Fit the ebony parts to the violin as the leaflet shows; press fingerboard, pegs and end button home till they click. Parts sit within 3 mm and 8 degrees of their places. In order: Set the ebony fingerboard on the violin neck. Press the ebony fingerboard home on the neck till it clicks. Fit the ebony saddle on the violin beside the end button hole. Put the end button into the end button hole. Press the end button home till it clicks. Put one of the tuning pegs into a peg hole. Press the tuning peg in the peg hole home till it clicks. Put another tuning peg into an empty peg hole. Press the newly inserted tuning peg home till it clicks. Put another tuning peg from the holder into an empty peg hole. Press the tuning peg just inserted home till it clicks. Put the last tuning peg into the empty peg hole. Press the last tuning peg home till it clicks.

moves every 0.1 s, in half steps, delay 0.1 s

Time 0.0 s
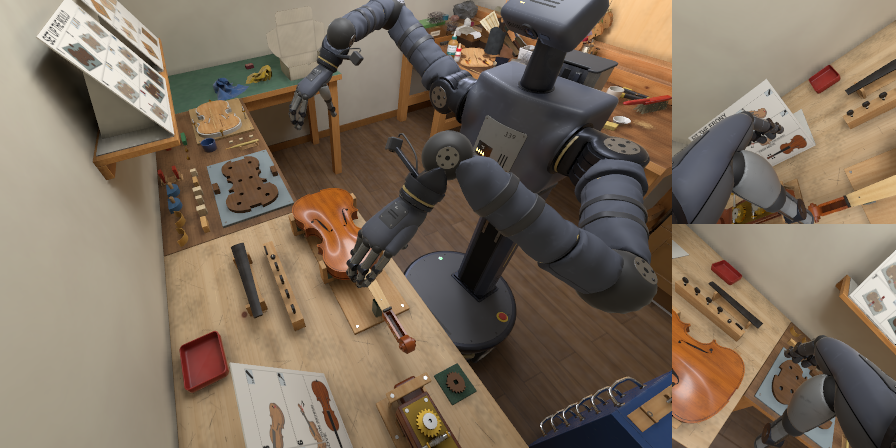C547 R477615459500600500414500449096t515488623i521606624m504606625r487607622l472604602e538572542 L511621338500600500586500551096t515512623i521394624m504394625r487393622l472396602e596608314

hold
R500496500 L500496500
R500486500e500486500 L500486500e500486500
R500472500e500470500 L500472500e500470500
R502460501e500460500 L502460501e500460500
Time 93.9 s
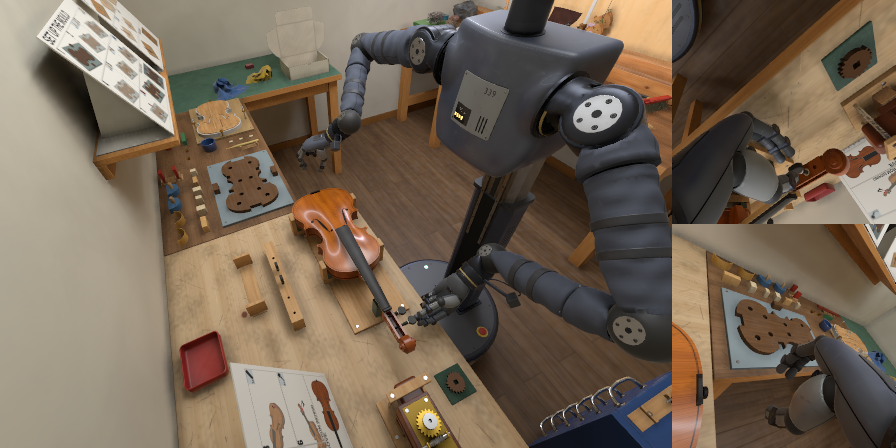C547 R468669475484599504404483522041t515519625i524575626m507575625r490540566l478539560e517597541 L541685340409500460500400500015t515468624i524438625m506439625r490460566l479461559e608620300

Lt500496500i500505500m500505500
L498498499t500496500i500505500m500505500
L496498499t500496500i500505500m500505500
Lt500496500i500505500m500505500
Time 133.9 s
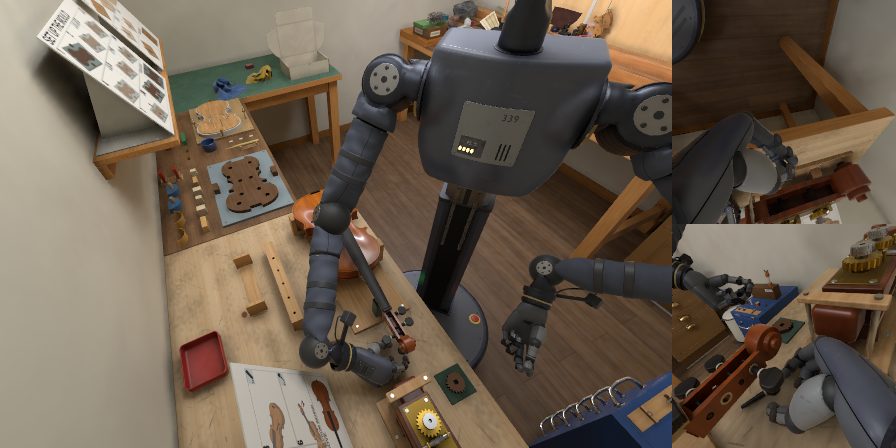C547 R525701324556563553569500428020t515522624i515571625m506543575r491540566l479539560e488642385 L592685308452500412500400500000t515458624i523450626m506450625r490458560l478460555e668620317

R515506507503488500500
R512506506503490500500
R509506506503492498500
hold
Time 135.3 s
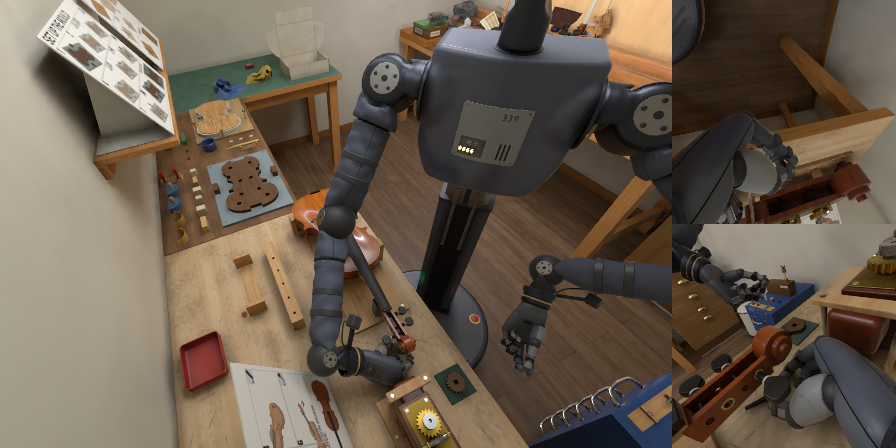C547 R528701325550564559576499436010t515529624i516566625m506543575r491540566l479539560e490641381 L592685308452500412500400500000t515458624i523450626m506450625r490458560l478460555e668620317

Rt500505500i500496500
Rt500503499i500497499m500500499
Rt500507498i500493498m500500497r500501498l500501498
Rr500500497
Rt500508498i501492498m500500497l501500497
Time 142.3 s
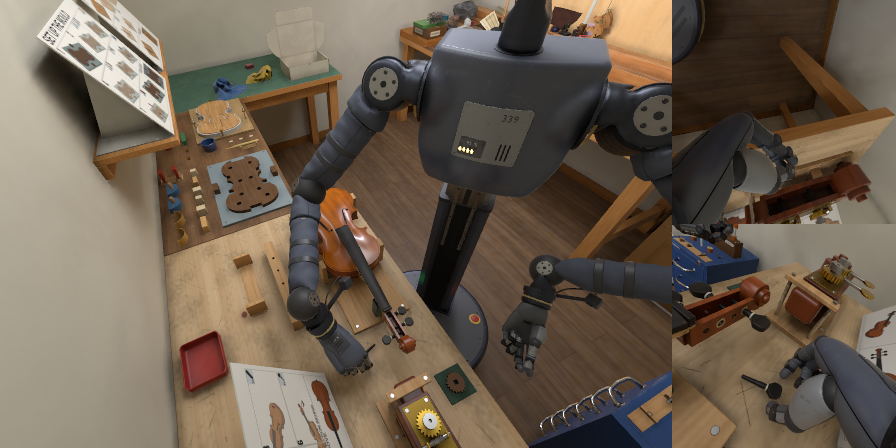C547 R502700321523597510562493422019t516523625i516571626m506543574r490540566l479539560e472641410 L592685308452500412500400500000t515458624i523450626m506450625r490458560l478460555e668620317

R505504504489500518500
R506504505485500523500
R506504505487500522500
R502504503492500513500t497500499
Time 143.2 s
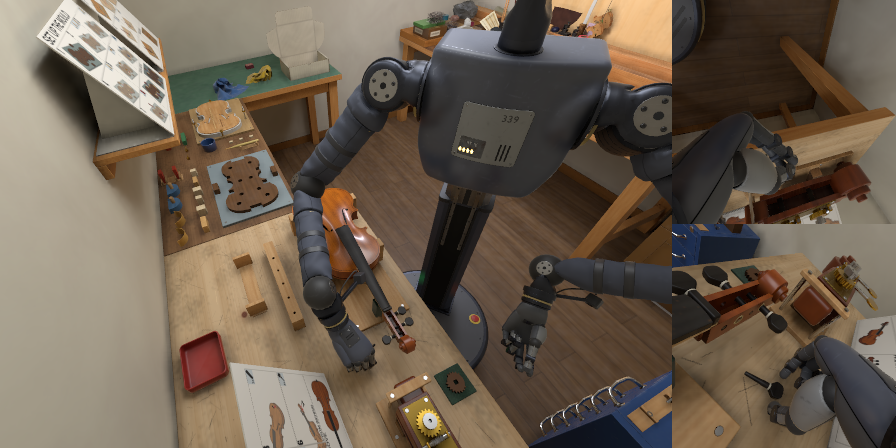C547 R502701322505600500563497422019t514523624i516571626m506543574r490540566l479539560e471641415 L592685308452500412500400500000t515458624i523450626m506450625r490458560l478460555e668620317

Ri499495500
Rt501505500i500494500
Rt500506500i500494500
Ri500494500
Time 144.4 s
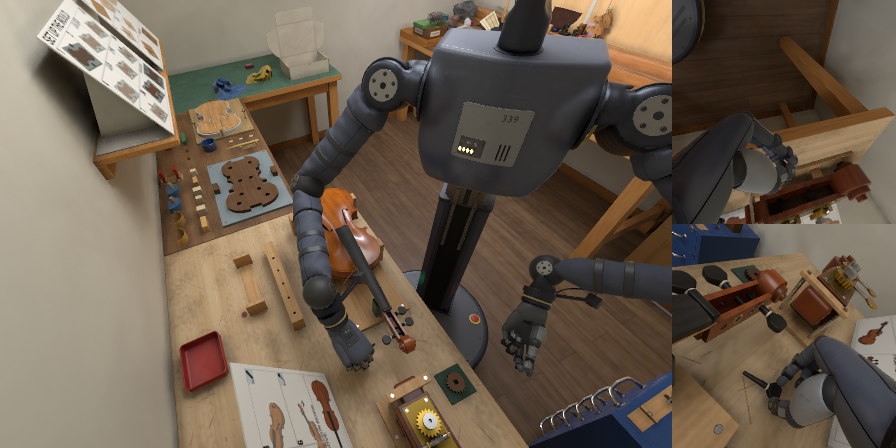C547 R502701322505600500563497422007t515529625i516559626m507544572r490540563l479539557e471641415 L591685308452500412500400500000t515458624i523450626m506450625r490458560l478460555e668620317

Rm500500497
Rm500500497r500500497
Rm500500497r500500497l500500498
hold
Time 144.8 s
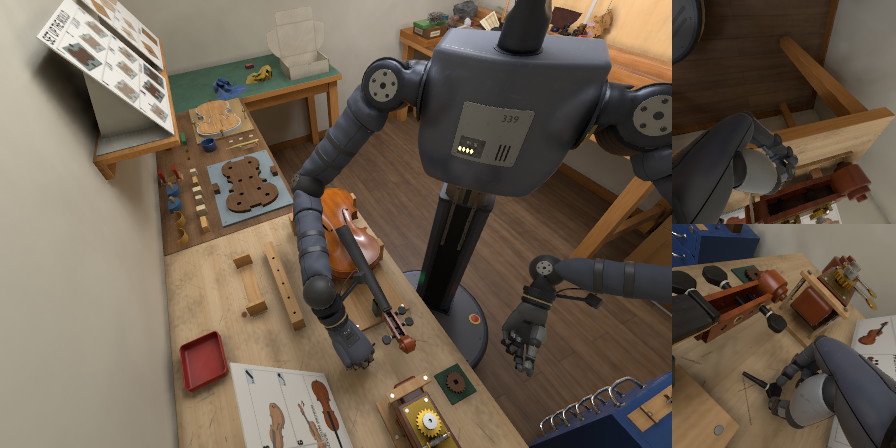C547 R502701322505600500563497422007t515529625i516559626m507544568r490540560l479539554e471641415 L592685308452500412500400500000t515458624i523450626m506450625r490458560l478460555e668620317

R501502502m500500497r500501498l500501498
R501500502
R500496500m500500497r500501499
R500492500t502512497i501489496m500501498r499501499l500501499
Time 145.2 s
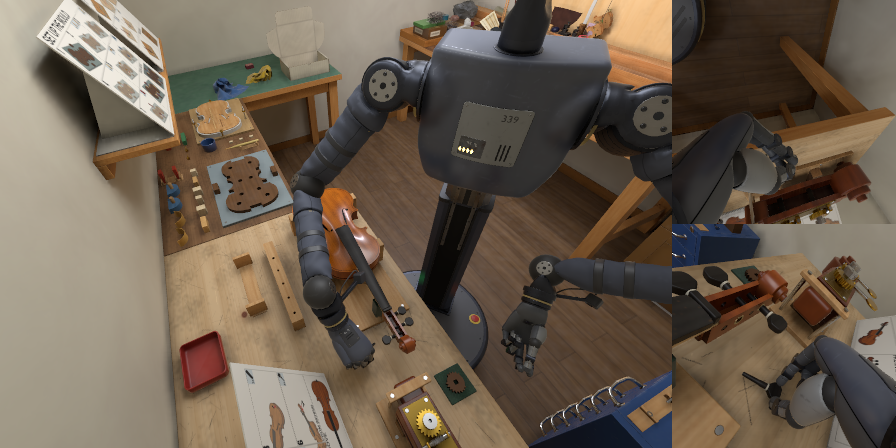C547 R502701322505600500563497422007t515529625i516559626m507544565r491540558l479540552e471641416 L591685308452500412500400500000t515458624i523450626m506450625r490458560l478460555e668620317

R500486500t502508498i500493498
R501486502t500505499m500500501r499502500l500501500
R499486498t500503500m500500502r500501501l500500501
R500488500m500500503
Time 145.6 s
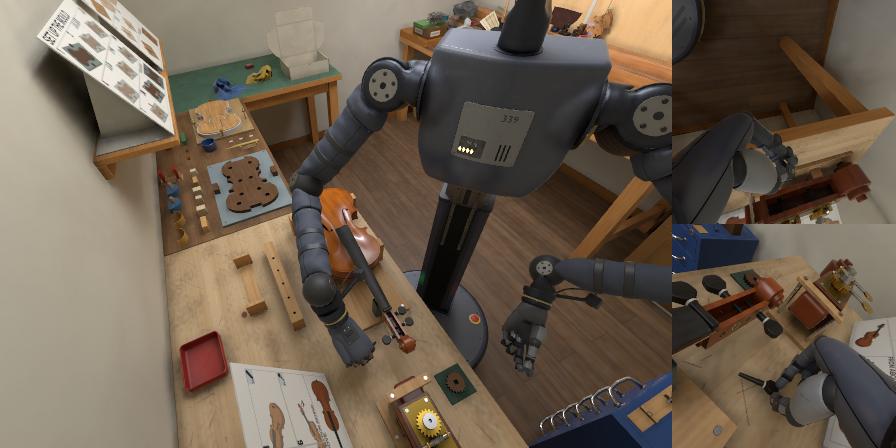C547 R502698322505600500563497422000t516535623i517553624m507544564r490542557l479541552e470640416 L591685308452500412500400500000t515458624i523450626m506450625r490458560l478460555e668620317

Rt500502500i500498500r500500501l500500501
R500498500t499500501i499502502m499499509r500498508l501498507
Rt500503501i500500502
Ri500498501
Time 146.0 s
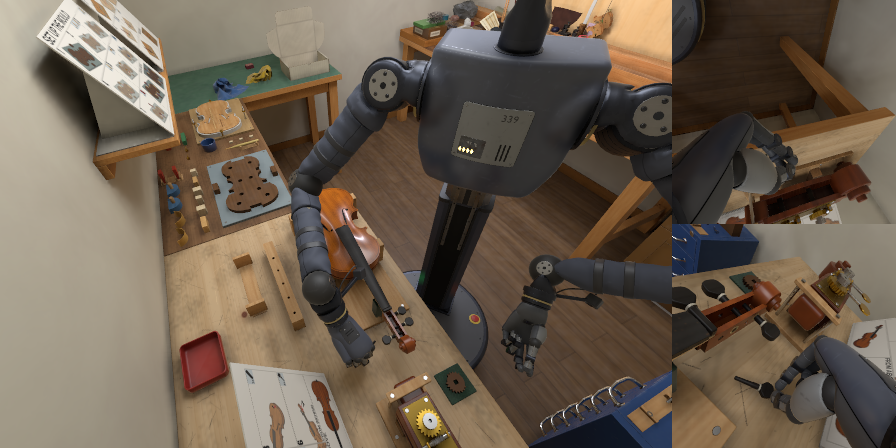C547 R502697322505600500563497422000t515536624i516553625m506544570r490540562l479540556e470640416 L592685308452500412500400500000t515458624i523450626m506450625r490458560l478460555e668620317

Rt500505500m500500502l500500502
Rt500506500
Rt500505498i501495498
Rt500506498i501493498m500500499r500501499l500500499 B500500500
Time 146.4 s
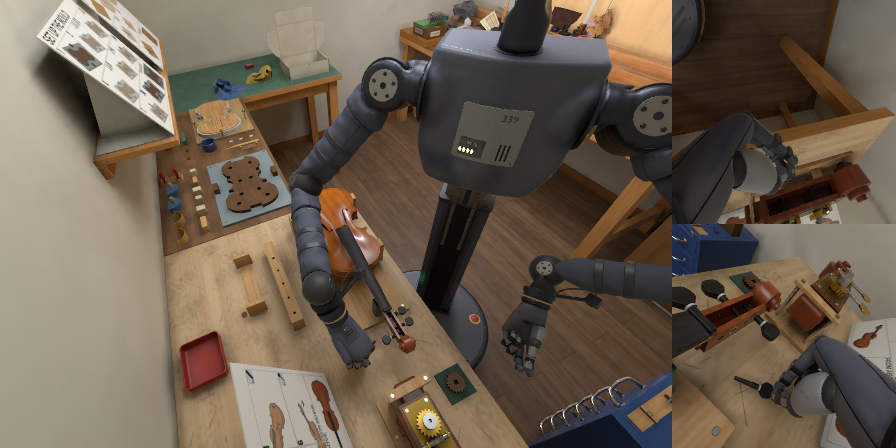C547 R502697322505600500563497422000t515540625i516552626m506543574r490540566l479539560e470640416 L592685308452500412500400500000t515458624i523450626m506450625r490458560l478460555e668620317

Rt500498500i500503501
Rt499481503i498524504
Rt499466502i497539502m500500501
Rt501460500i499547497r500500501l500500501
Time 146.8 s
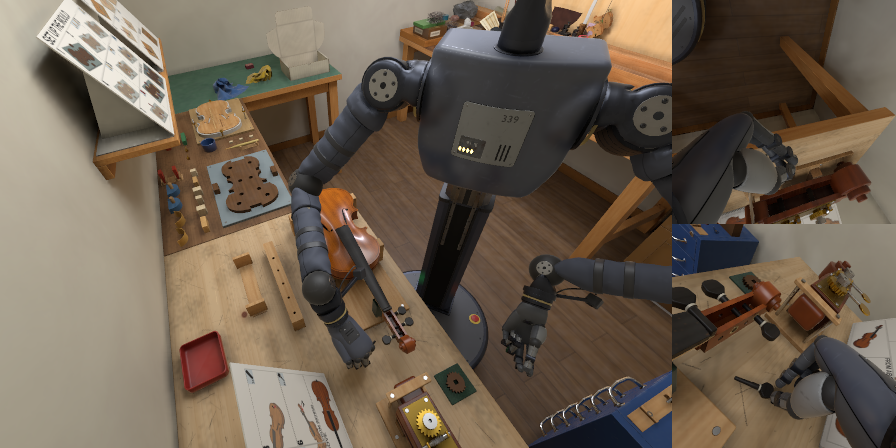C547 R502697322505600500563497422007t515531626i516563628m506543573r490541565l478539559e470640416 L592685308452500412500400500000t515458624i523450626m506450625r490458560l478460555e668620317

Rt501468497
Rt501478496
Rt500487497i500510497
Ri500507498
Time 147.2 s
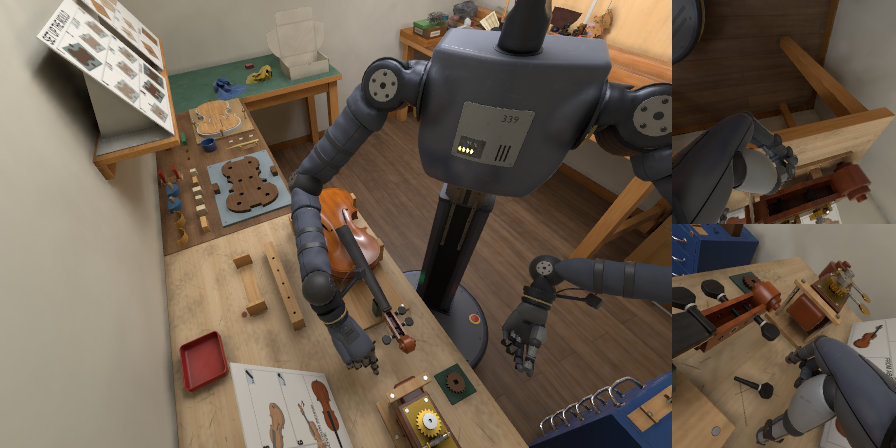C547 R502697322505600500563497422064t515492624i515599626m506543574r490541566l478539560e470640416 L592685308452500412500400500000t515458624i523450626m506450625r490458560l478460555e668620317

Rt500499500i500501500
Rt500511501i500490501
Ri500488501
R501500502500498500500t500513501i500488497
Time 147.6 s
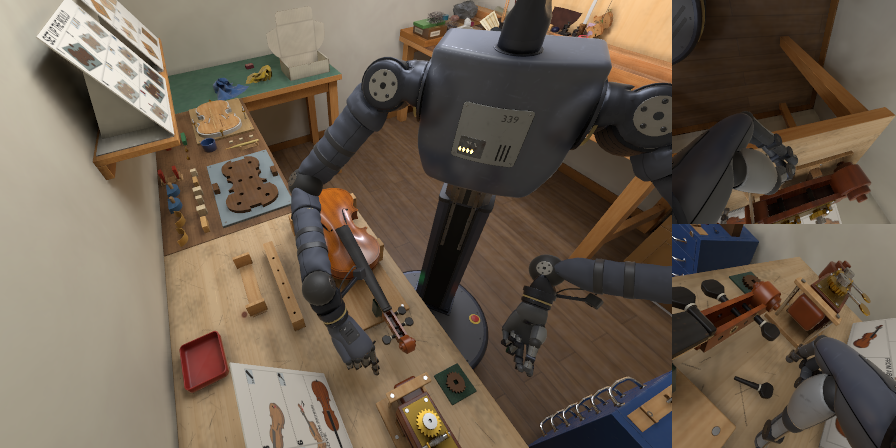C547 R502697322505600500563497422062t515492624i515597626m506543574r490541566l478539560e470640416 L591685308452500412500400500000t515458624i523450626m506450625r490458560l478460555e668620317

Ri500490490
R500500500500498503500i501487482
R501500502500496503500t500501497i501489485
R501500502500496500500t500504493i501490491
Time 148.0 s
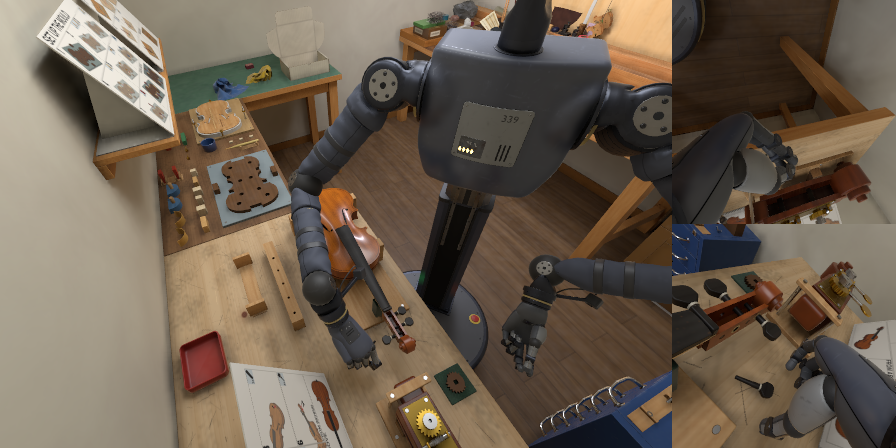C547 R502697322504600500564497423044t515504625i515582616m506543574r490541566l478539560e470640416 L591685308452500412500400500000t515458624i523450626m506450625r490458560l478460555e668620317

R501500502500496500500t500509486i500497498
Rt500511484i500496500
R501500502500498503500t500511487i500498500
R501500502500496503500t501508495i500499500
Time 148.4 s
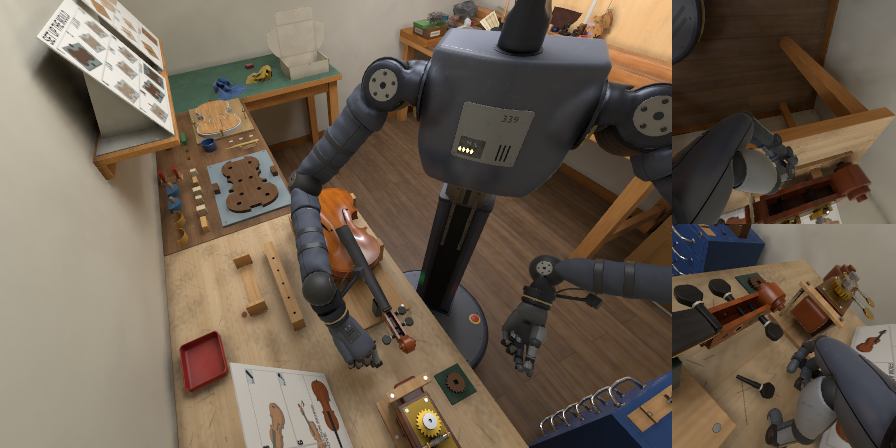C547 R503697322504600500566498425029t516514610i516573608m506543574r490541566l478539560e469640416 L591685308452500412500400500000t515458624i523450626m506450625r490458560l478460555e668620317

R501500502500496500500t500500501i501496499m500500499r500500499l501500499
R501500502500496500500t501503499i500499500m500501500r500499500l501500500
R501500502t500501499i500498500m500500499
R501500502500498500500t500505497i500497499m500500497r500500498l500501498
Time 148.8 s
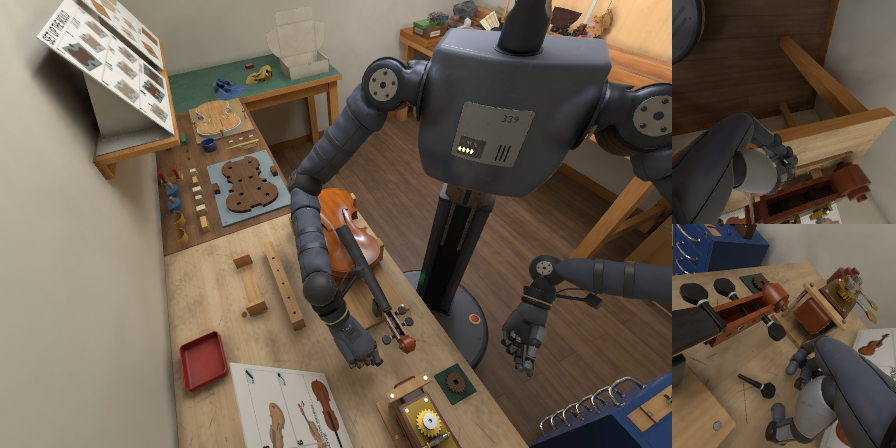C547 R503697322503600500568498427023t516519608i517570607m506544574r490540566l479539559e469639415 L591685308452500412500400500000t515458624i523450626m506450625r490458560l478460555e668620317

R501500502501496502500t500500499i500500501m500500501r500501500l500501500
R501500502500496503500t501501500i500502501r500500501l500500501
R503500500m500500502l500500501
R501500502500496500500t500501500l500499501
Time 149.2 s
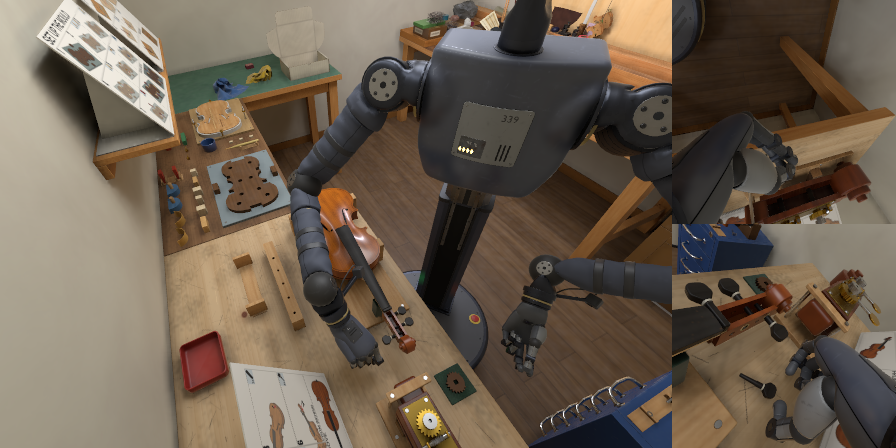C547 R503697323502600500570499429021t517521606i517571608m506544574r490540566l479539560e469639415 L592685308452500412500400500000t515458624i523450626m506450625r490458560l478460555e668620317

R501500502500496500500
R501500502498498501500
R503500500500496503500
hold
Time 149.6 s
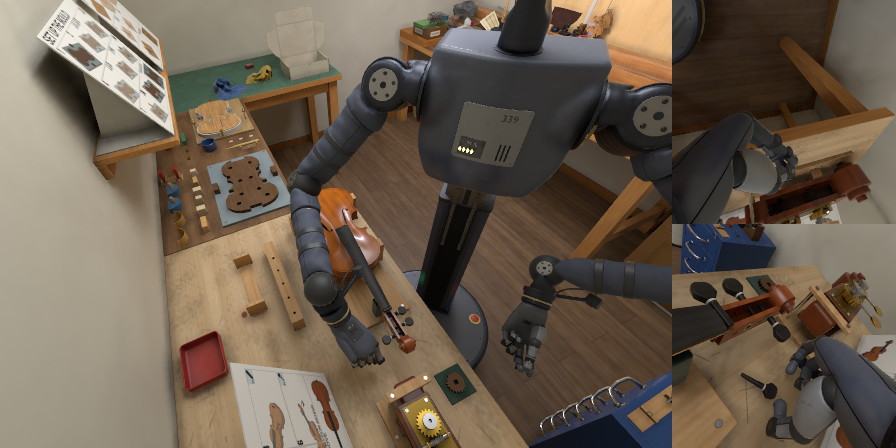C547 R504697323501600499572499430020t517522606i517572608m506544574r490540566l479539560e469639415 L591685308452500412500400500000t515458624i523450626m506450625r490458560l478460555e668620317

R501500502500498500500
R501500502500498500500
hold
R500500500500498500500
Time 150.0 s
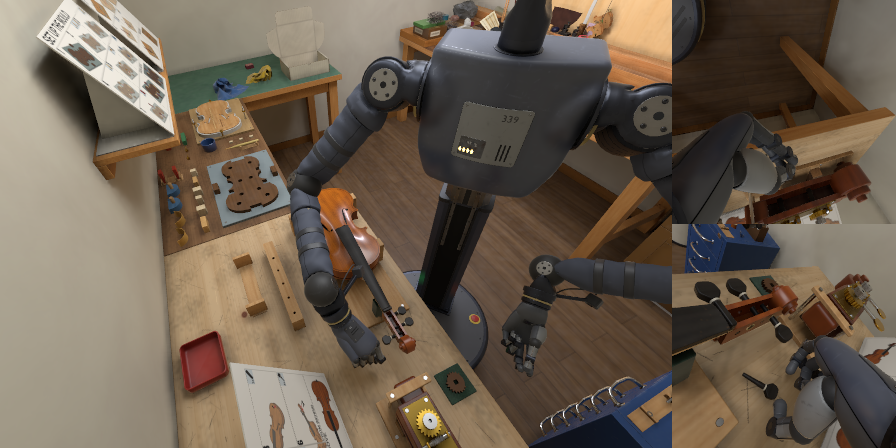C547 R504697323500600500573500432020t517522606i517572608m506544574r490540566l479539560e469639414 L591685308452500412500400500000t515458624i523450626m506450625r490458560l478460555e668620317

hold
hold
R500508500
R500518500
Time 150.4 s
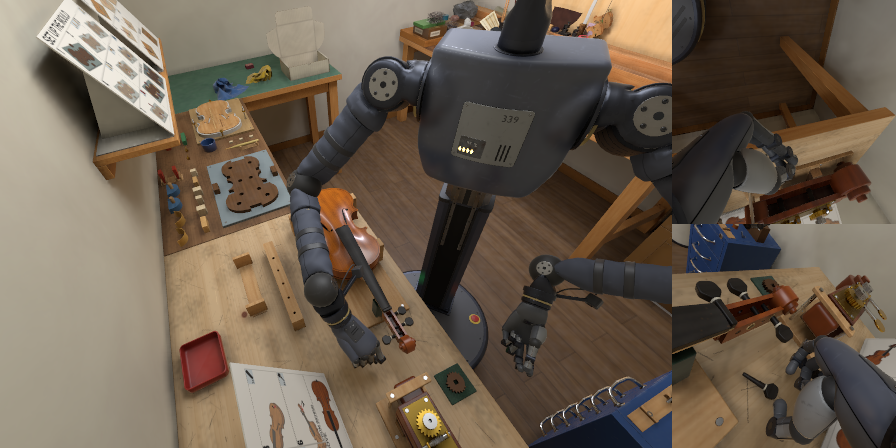C547 R504697323500600500574500432020t517522606i517572608m506544574r490540566l479539560e469639414 L591685308452500412500400500000t515458624i523450626m506450625r490458560l478460555e668620317

R500528497
R500532497
R500530500
R500522500
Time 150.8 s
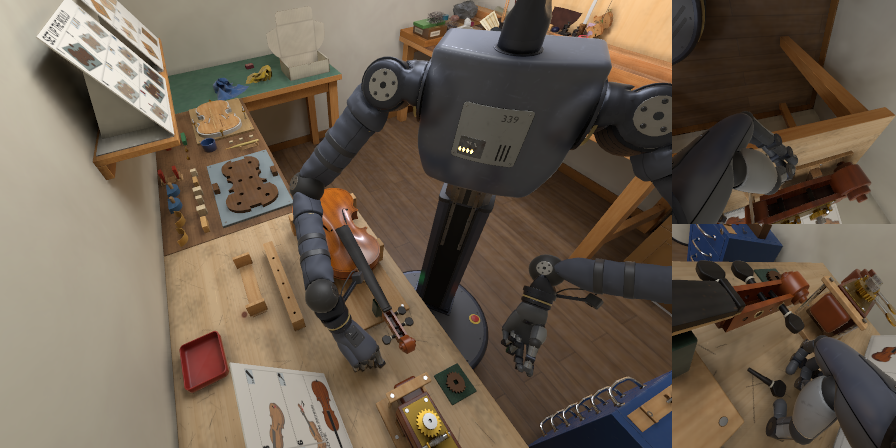C547 R504703323500600500574500432020t517522606i517572608m506544574r490540566l479539560e471641413 L591685308452500412500400500000t515458624i523450626m506450625r490458560l478460555e668620317

R500514500
R498510501
hold
R498506501
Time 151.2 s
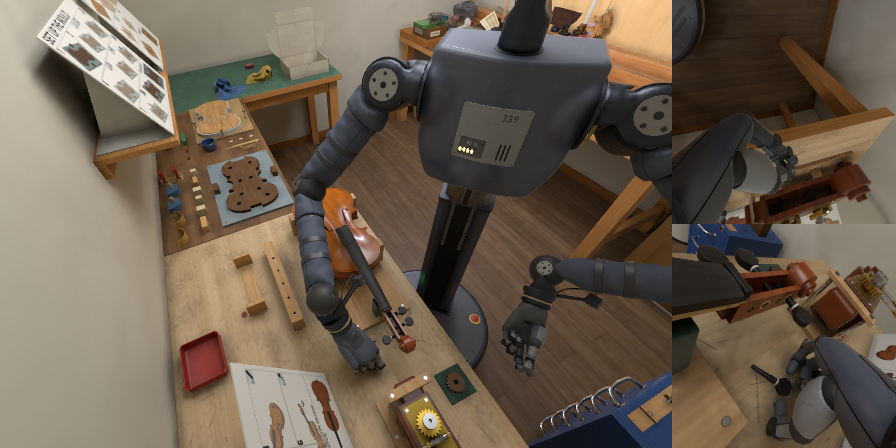C547 R504706323501600499574499432020t517522606i517571607m506544574r490540566l479539560e472641413 L592685308452500412500400500000t515458624i523450626m506450625r490458560l478460555e668620317

hold
Ri499501501
Rt501504501i500497501
Ri500496501
Rt501505500
Ri500495500
Ri500495500
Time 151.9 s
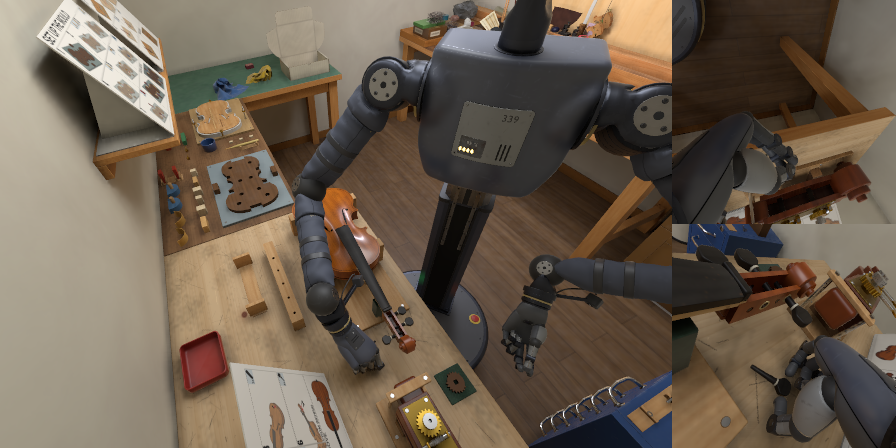C547 R504706322500600499574499432015t517526606i517568607m506544574r490540566l479539560e472641413 L592685308452500412500400500000t515458624i523450626m506450625r490458560l478460555e668620317

Rt500502500
Rt500502501i500496501
Rt500503501i500496501
Rt500503500
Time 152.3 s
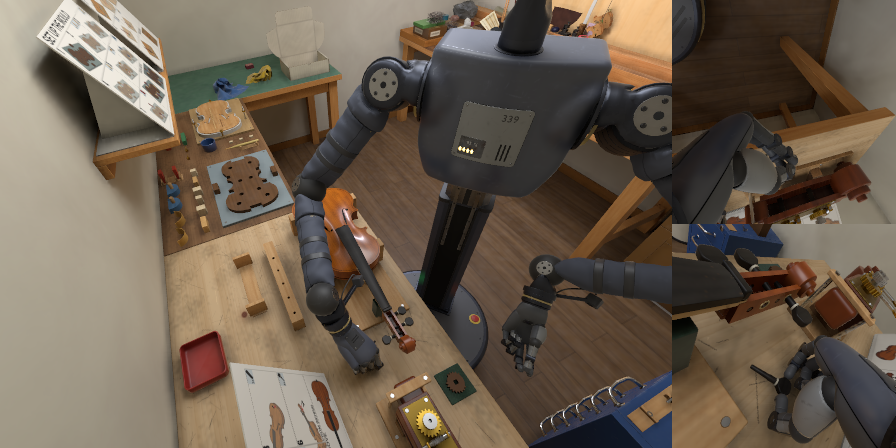C547 R504706322500600499574499432010t517528606i518563607m506543574r490540566l479539560e472641413 L592685308452500412500400500000t515458624i523450626m506450625r490458560l478460555e668620317

Rt500500499i500499500
Rt500502499i500498499m500500499r500501498l500501498
Rt501503499i501497499m500500497r500500497l501500497
hold
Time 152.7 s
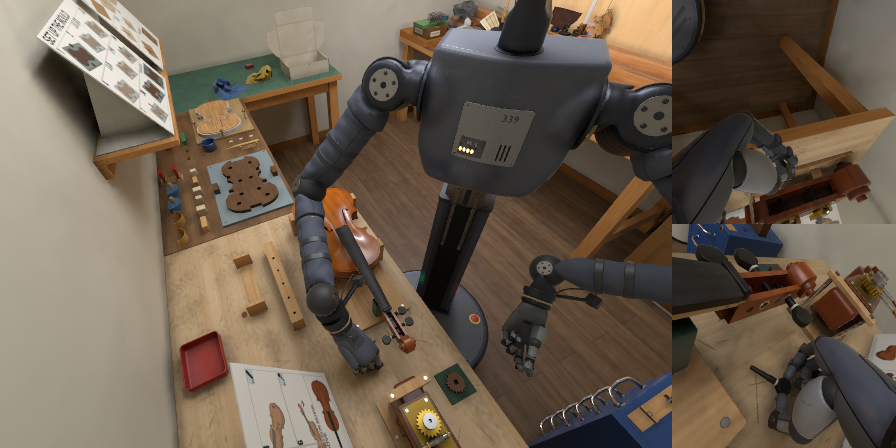C547 R504706322501600499574499432008t517529606i518562607m506543573r490540565l478539559e472641413 L592685308452500412500400500000t515458624i523450626m506450625r490458560l478460555e668620317

Ri501496499m500500497r500500497l501501497
R498506504501500502500t500503499m500500497r500500497l501500497
Rm500500497r500500497
Rm500500497r500500497l500500498
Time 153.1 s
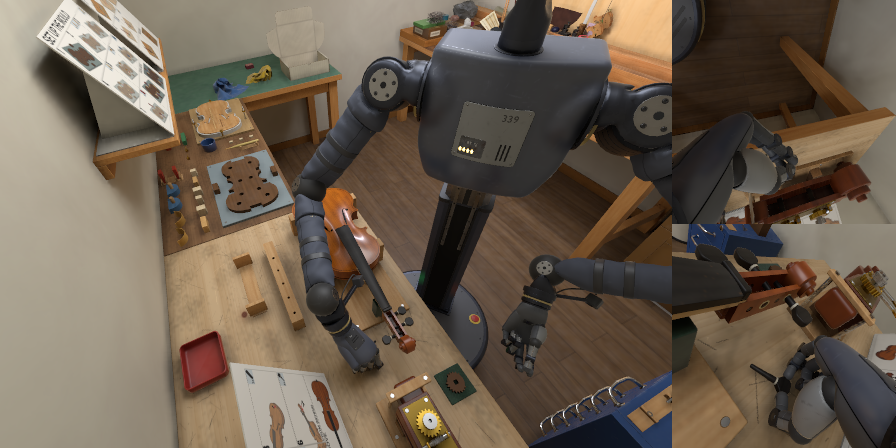C547 R504706322500600499573499432007t518531606i518562607m506544569r490540562l479539555e472641413 L592685308452500412500400500000t515458624i523450626m506450625r490458560l478460555e668620317

R498504504
R498502504m500500497r500501498l500501498
R500498503
R500492503
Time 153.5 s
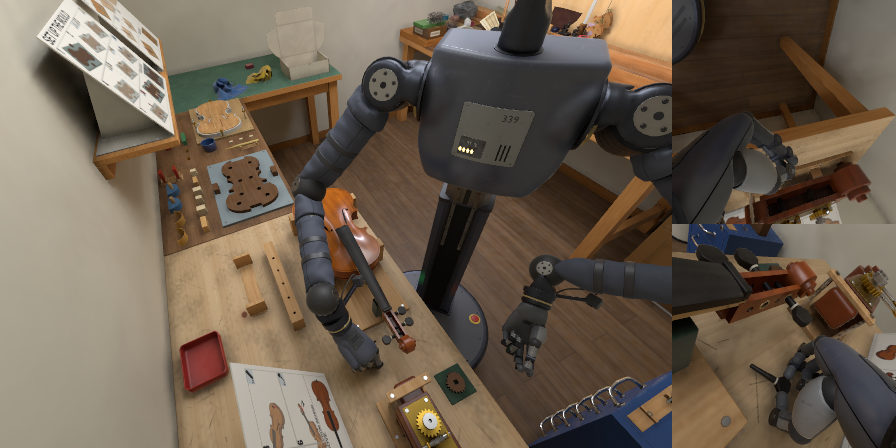C547 R504706323500600500573500432007t518531606i518562607m506544566r491540559l479540553e472641413 L592685308452500412500400500000t515458624i523450626m506450625r490458560l478460555e668620317

R498486501t500501499m500501499r499501499l500501499
R499484498t500500499i500497499m500501500l500501500
R500484500m500500502r499501501l500500501
R500486500
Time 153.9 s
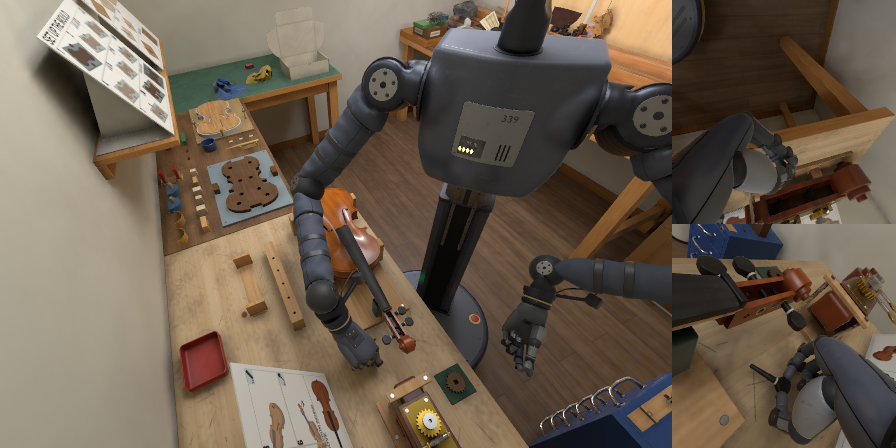C547 R504703323500600500574500432008t518530606i518562608m506544565r490541558l479541552e471641413 L591685308452500412500400500000t515458624i523450626m506450625r490458560l478460555e668620317

R500488500r500500502l500499502
hold
R500498500
hold
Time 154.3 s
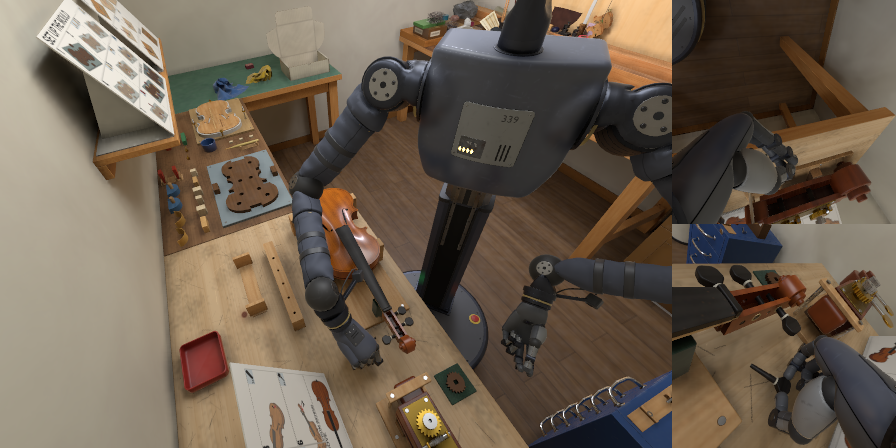C547 R504701323500600500574500432008t518530606i518562608m506544567r490541560l478540555e470640414 L592685308452500412500400500000t515458624i523450626m506450625r490458560l478460555e668620317

hold
Rt500503499i501495498
Rt500504499i501494498m500501498r500501498l501501498
Rr500501497
Rt500504498m500500497
Ri501494497m500500498r500501498l500501498
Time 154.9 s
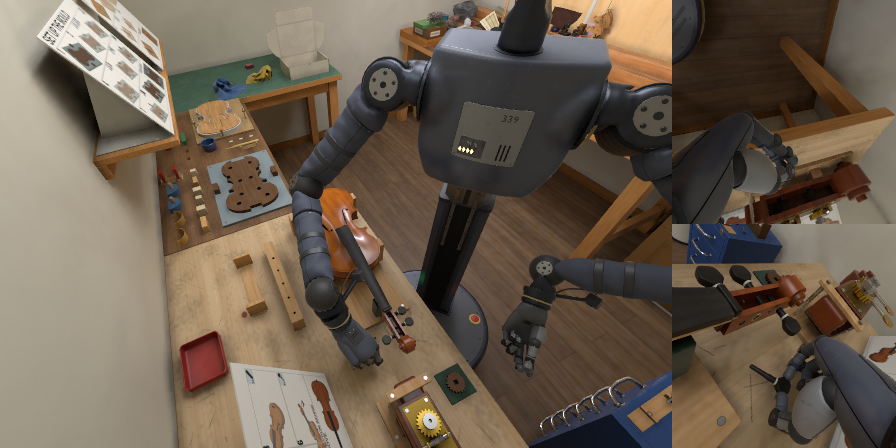C547 R504701323500600500574500432008t518530606i518562608m506545566r490542559l479541553e470640414 L592685308452500412500400500000t515458624i523450626m506450625r490458560l478460555e668620317

hold
hold
R498496501496504498500
R498492504491508494500
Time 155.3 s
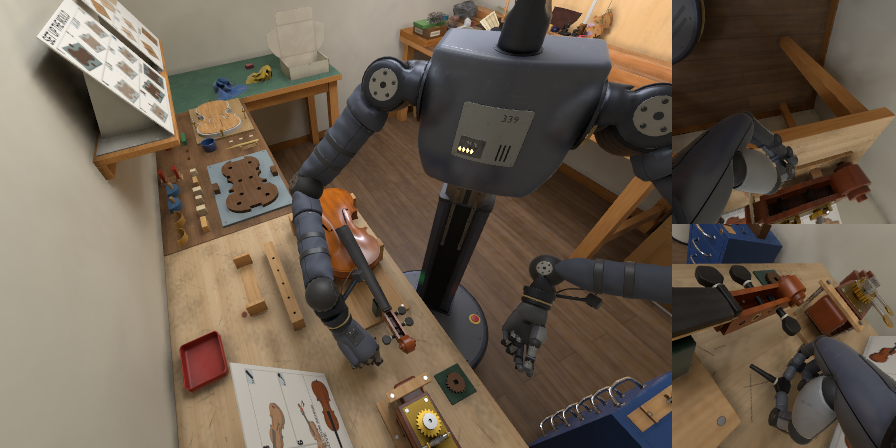C547 R504701323500600499573500432007t518531606i518562608m506545564r490543557l478542551e470640414 L591685308452500412500400500000t515458624i523450626m506450625r490458560l478460555e668620317

R498486507488512491500
R498482507483516487500
R496480508479520485500
R496478508479522485500t499505498i501493497m500501499r500501499
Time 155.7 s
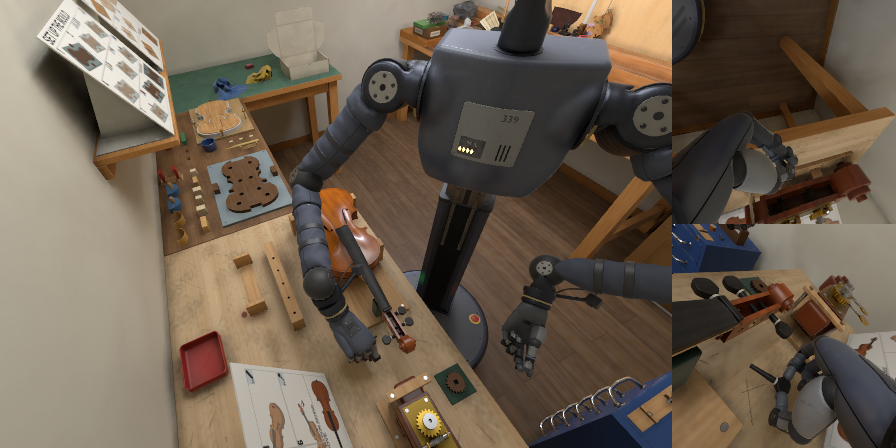C547 R503697323507599488565486425007t518531606i518562608m506545564r490543557l478542551e470640421 L591685308452500412500400500000t515458624i523450626m506450625r490458560l478460555e668620317

R497478510479520485500
R499480508479520485500t500504498i501494497
R499480508481520484500
R500480510482518486500
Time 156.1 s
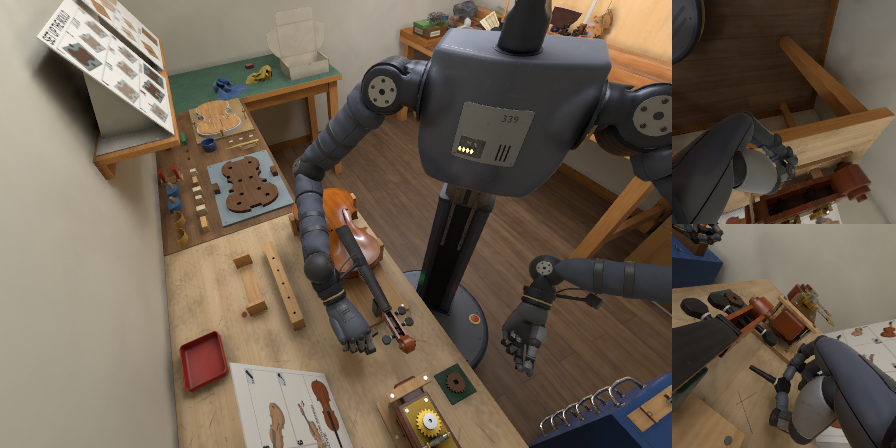C547 R503692325515595471550468420008t517531607i518562608m506546563r490544556l478542551e471640433 L591685308452500412500400500000t515458624i523450626m506450625r490458560l478460555e668620317

R504484509485516489500
R506486508488512491500
R509488508494508495500
R509492508495504496500
